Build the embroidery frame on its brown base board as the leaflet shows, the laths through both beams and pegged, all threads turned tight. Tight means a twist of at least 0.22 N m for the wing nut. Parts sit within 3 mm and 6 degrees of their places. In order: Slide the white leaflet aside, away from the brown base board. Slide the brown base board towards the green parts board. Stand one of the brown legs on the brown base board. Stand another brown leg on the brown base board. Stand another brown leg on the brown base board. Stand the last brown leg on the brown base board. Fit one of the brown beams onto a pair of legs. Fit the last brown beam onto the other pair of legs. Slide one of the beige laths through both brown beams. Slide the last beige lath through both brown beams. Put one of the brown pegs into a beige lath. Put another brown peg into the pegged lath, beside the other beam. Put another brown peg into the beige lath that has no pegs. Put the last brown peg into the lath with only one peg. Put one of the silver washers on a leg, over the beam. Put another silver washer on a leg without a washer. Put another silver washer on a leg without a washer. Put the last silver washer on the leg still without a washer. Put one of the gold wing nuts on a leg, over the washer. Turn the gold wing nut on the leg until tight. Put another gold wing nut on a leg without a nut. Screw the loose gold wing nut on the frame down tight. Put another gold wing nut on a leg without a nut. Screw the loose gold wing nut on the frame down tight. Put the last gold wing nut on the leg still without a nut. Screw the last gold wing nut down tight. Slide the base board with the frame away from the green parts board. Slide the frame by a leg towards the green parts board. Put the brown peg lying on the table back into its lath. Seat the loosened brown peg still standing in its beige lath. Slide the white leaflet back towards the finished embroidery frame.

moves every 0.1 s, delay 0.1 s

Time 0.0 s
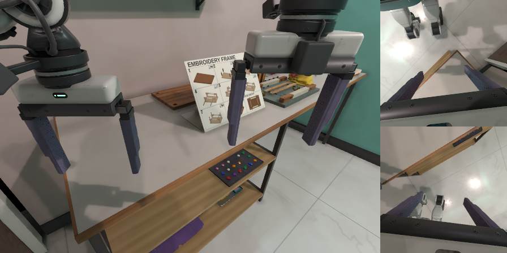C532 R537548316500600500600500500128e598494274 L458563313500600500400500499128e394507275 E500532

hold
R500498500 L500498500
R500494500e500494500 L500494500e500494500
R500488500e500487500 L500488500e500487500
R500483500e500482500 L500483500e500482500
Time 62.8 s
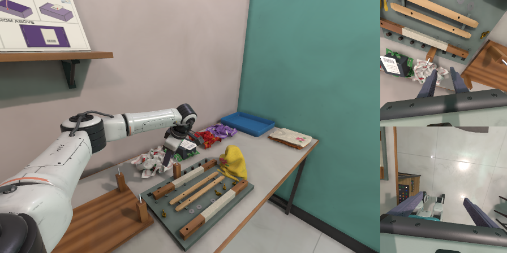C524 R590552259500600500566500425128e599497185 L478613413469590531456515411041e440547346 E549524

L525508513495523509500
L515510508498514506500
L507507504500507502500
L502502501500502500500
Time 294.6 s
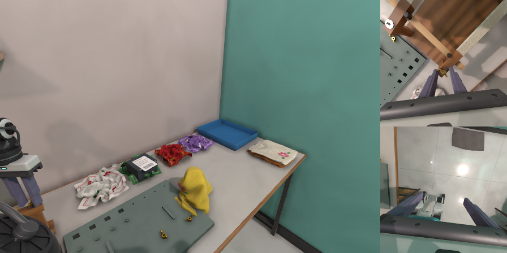C524 R590552259500600500566500425128e599497185 L371617358500600500400500496025e394510298 E549524

hold
L500500500500504500500
L500500500500517500500
L500500500500531500500
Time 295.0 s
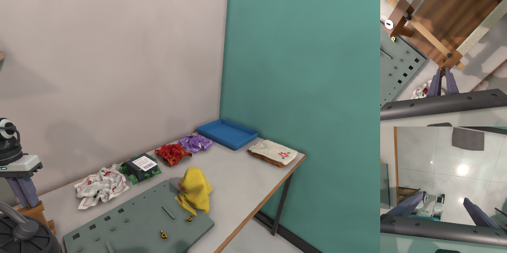C524 R590552259500600500566500425128e599497185 L371617358500600500400500502013e393510298 E549524

L500500500500544500500
L500500500500551500500
L500500500500554500500
L499500500500554500500e491512490
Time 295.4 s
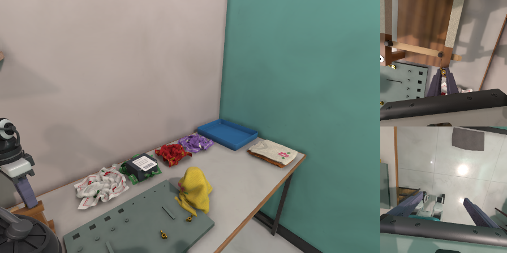C524 R590552259500600500566500425128e599497185 L371617358500600500418500557013e391513296 E549524

L499500500500554500500
L500500500500554500500
L500500500500555500500e494511492
L500500500500555500500
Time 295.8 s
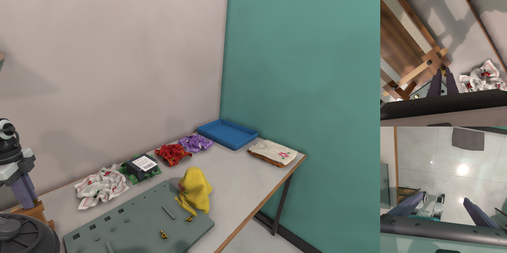C524 R590552259500600500566500425128e599497185 L371618358500600500487500599013e388518292 E549524

L499500500500554500500
L499500500500554500500e495511494
L500500500500554500500
L500500500500554500500
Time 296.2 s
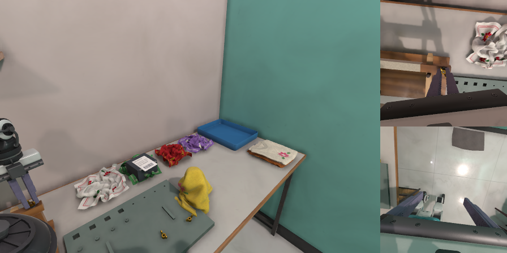C524 R590552259500600500566500425128e599497185 L371617358500600500565500576013e385523289 E549524

L500500500500555500500e497508495
L500500500501555500500
L500500500500554500500
L500500500500554500500e497510496
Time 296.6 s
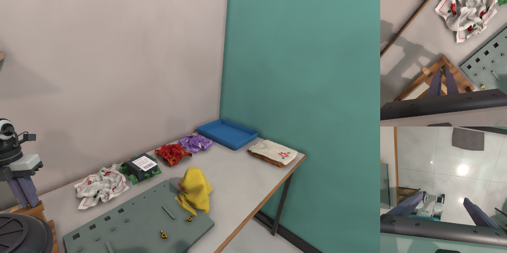C524 R590552259500600500566500425128e599497185 L371617357500600500600500493013e384527287 E549524

L500500500500555500500
L500500500500555500500
L500500500500554500500e498508498
L500500500500554500500
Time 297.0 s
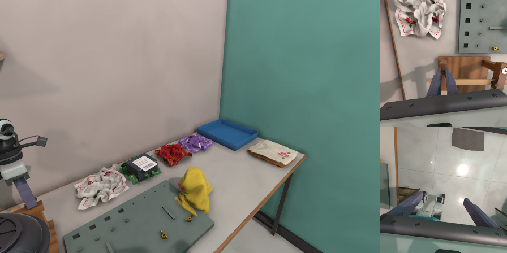C524 R590552259500600500566500425128e599497185 L371618358500600500561500421013e383531286 E549524

L500500500500555500500
L500500500500555500500e499506498
L500500500500554500500
L499500500500554500500
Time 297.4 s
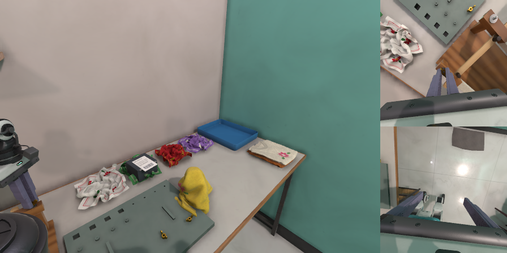C524 R590552259500600500566500425128e599497185 L371618357500600500493500400013e382533285 E549524

L499500500500555500500e499506498
L500500500500553500500
L500500500500545500500
L500500500500535500500
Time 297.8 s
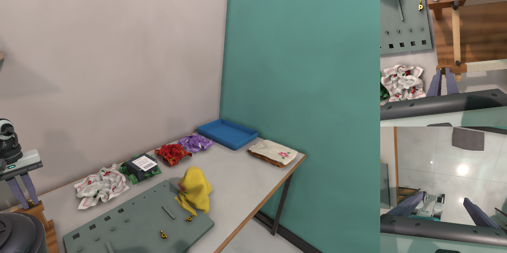C524 R590551259500600500566500425128e599497185 L371617357500600500417500445013e382536285 E549524

L500500500500520500500
hold
hold
L500500500500500500531
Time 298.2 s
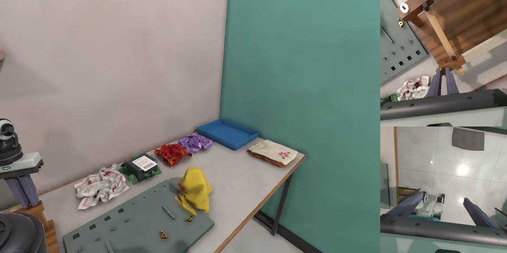C524 R590551259500600500566500425128e599497185 L371617357500600500406500467013e382536285 E549524

hold
hold
hold
hold
hold
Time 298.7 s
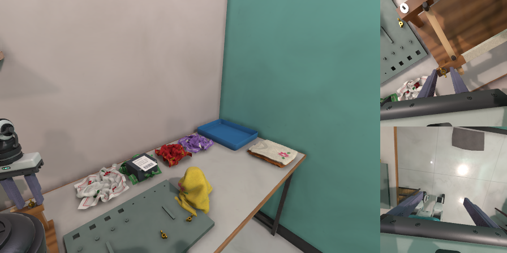C524 R590551259500600500566500425128e599497185 L371617358500600500406500467044e382536285 E549524

hold
L500500500500486500500e500501498
L500500500500466500500
L500500500500453500500e500498500
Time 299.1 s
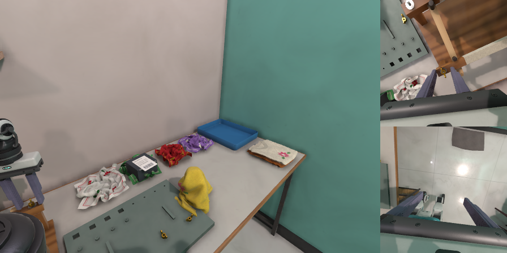C524 R590551259500600500566500425128e599497185 L371617357500600500412500452044e382536285 E549524

L500500500500447501500
L500500500500446500500
L500500500500446500500e501496501
L500500500500445500500
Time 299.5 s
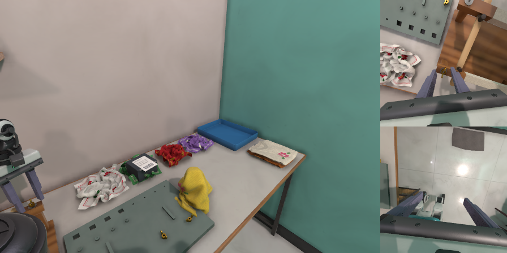C524 R590552259500600500566500425128e599497185 L371618357500600500484500401044e382533285 E549524

L500500500500446500500
L500500500500446500500e501495501
L500500500500445500500
L500500500500445500500
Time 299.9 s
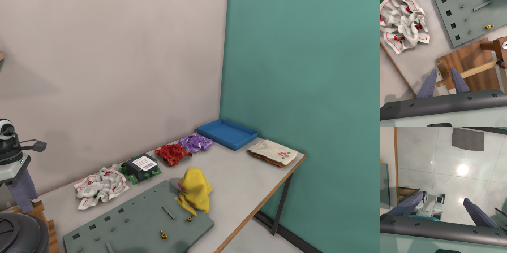C524 R590552259500600500566500425128e599497185 L371618357500600500554500416044e383531286 E549524

L500500500500446500500e502493501
L500500500501446500500
L500500500500446500500e502493501
L500500500500446500500
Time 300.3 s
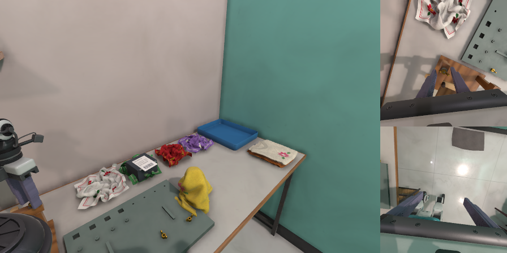C524 R590552259500600500566500425128e599497185 L370617357500600500599500483044e384528287 E549524

L500500501500446500500
L501500500500446500500e503492503
L500500500500445500500
L500500500500445500500e503492503
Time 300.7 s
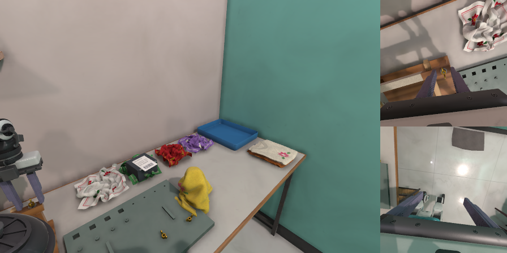C524 R590552259500600500566500425128e599497185 L371618358500600500579500562044e385524288 E549524

L500500500500446500500
L500500500500446500500
L500500500500446500500e505490506
L500500500500446500500
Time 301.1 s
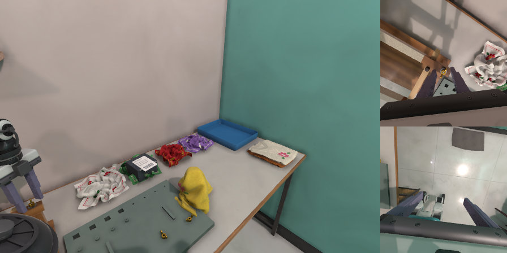C524 R590552259500600500566500425128e599497185 L371618358500600500506500600044e387520291 E549524

L500500500500446500500
L500499500499446500500e507490508
L500499500499446500500
L500500500500447500500
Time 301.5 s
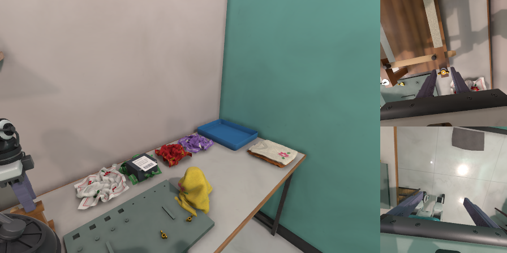C524 R590552259500600500566500425128e599497185 L371617358500600500431500572044e390515294 E549524

L500500500500449500500e507491507
L500500500500463500500
L500500500500484500500
hold
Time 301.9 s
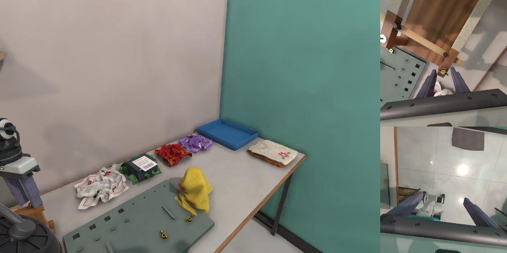C524 R590552259500600500566500425128e599497185 L370617358500600500401500516044e393511297 E549524

L500500500500500500460
L500500500500500500460
L500500500500500500460
hold
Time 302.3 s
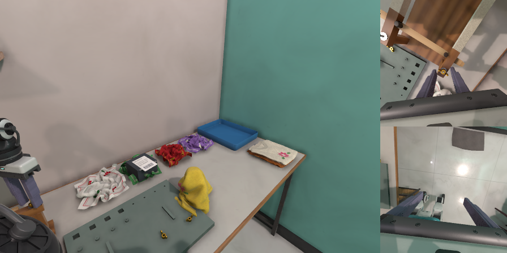C524 R590552259500600500566500425128e599497185 L371618358500600500401500515023e393511297 E549524

L499500500500501500478
hold
hold
L500500499500513500500
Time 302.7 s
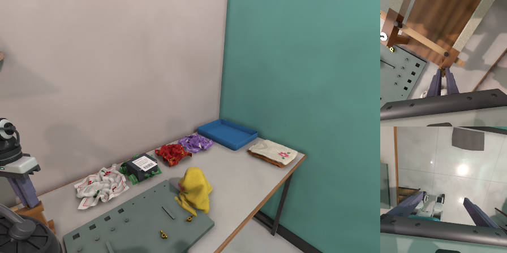C524 R590552259500600500566500425128e599497185 L371617358500600500401500516013e393511297 E549524

L500500499500533500500
L500501500500547500500e492510491
L500501500500552501500
L499501500500554500500
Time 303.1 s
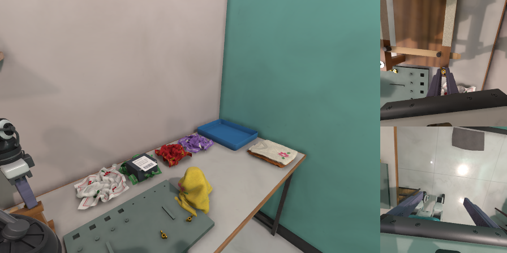C524 R590552259500600500566500425128e599497186 L371618358500600500430500572013e390515294 E549524

L499501500500554500500e492513491
L499501500500554500500
L499501500500555500500
L499501500501555500500
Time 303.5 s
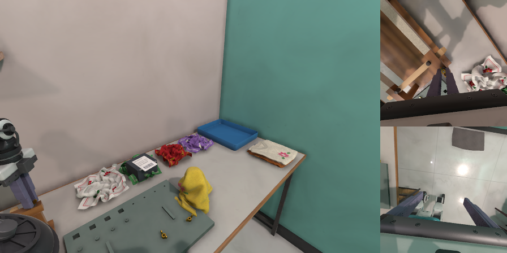C524 R590552259500600500566500425128e599497186 L371617358501600500496500600013e387519292 E549524

L499501500501554500500e494511492
L500501500500554501500
L500501501500554501500
L499501501500555500500e496511495
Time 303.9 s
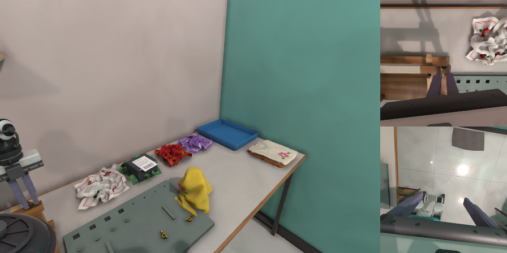C524 R590552259500600500566500425128e599497186 L371618357500600500571500570013e385523289 E549524

L499501501500555499500
L500501500500554500500
L501501500501554500500e497508495
L501501501500555500500
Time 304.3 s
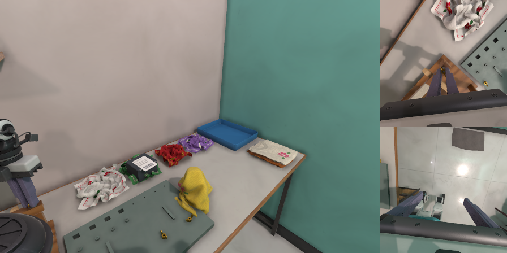C524 R590552259500600500566500425128e599497185 L370618357500600500599500484013e383528287 E549524

L500501501500555500500e497511498
L500501500500554500500
L500501500500554500500
L500501500500554500500
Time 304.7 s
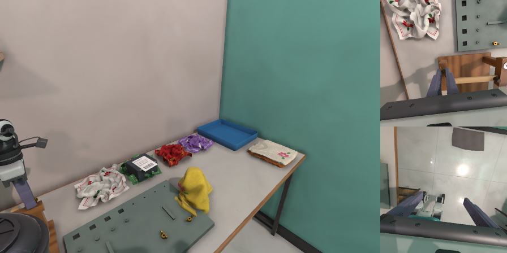C524 R590552259500600500566500425128e599497186 L371618358500600501554501416013e383531286 E549524

L500501500499554500500e499508499
L500501500499555500500
L500501500499555500500
L500501500500554500500e499506498
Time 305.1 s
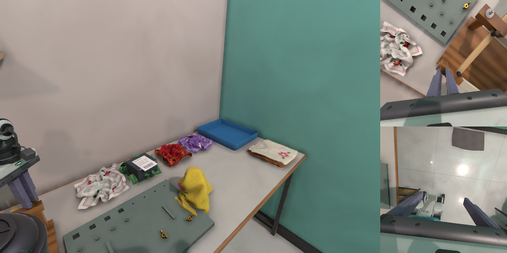C524 R590551259500600500566500425128e599497185 L371617358500600500484500401013e382533285 E549524

L500501500500554500500
L500501500499553500500
L500501500499551501500e499507501
L500501499500537501500
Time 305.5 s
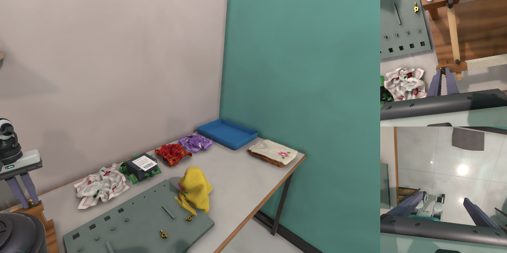C524 R590551259500600500566500425128e599497185 L371617358500600500417500444013e382535285 E549524

L500501499500516500500
hold
hold
L499501500500500500531
hold
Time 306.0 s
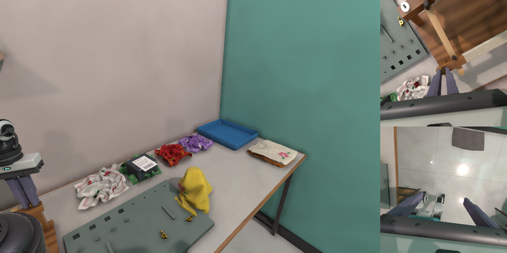C524 R590552259500600500566500425128e599497185 L371618358500600500406500466013e382537284 E549524

hold
hold
hold
hold
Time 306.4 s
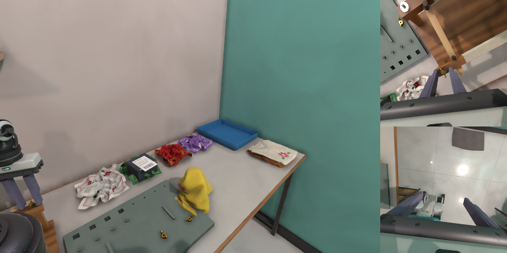C524 R590552259500600500566500425128e599497185 L370618358500600500406500466044e382537284 E549524

L501500500500495500500
L500500500500476500500
L500500500500458500500
L500500500500449500500e501495501
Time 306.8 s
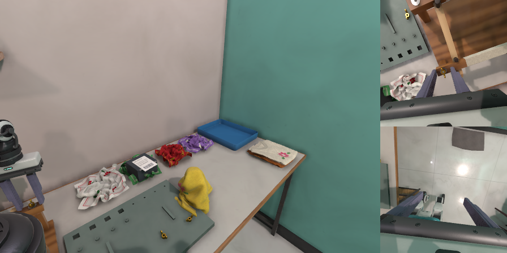C524 R590552259500600500566500425128e599497185 L370618358500600500418500443044e382537284 E549524

L500500500500447500500
L500499500500446500500e501495500
L500499500500445500500
L500500500500446500500e501495502
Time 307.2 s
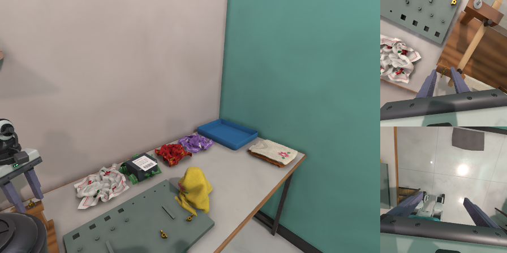C524 R590551259500600500566500425128e599497185 L371617357500600500496500400044e382533285 E549524

L500501500500446500500
L501501500500445500500e501495501
L500500500500446500500
L500500501501446500500
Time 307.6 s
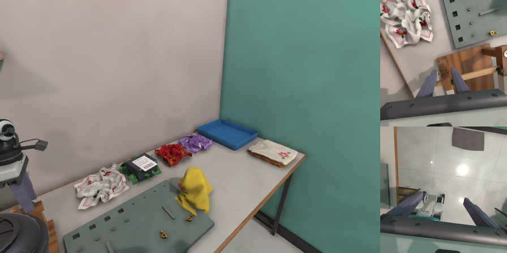C524 R590552259500600500566500425128e599497185 L371618357500600500571500430044e383531286 E549524

L500500500500446500500e502493501
L500500500500446500500
L500500500500445500500e502493502
L500500500500445500500
